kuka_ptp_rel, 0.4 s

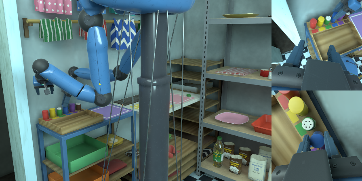R joints -27 26 70 14 -80 -43, 562 92 827, 12 33 -94, 94 -35 0, 36. L joints 45 -11 137 45 -105 -55, 388 309 986, 61 -36 -71, -50 -86 0, 60. Torso joints 688. Base. Camera -889 970 1323, 66 -71 -24, -74 -68 -1

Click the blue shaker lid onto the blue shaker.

R: PTP_REL {A1 -0.01, A2 0.04, A3 -0.57, A4 0.02, A5 0.52, A6 -0.12}
R: GRIP(26.1)
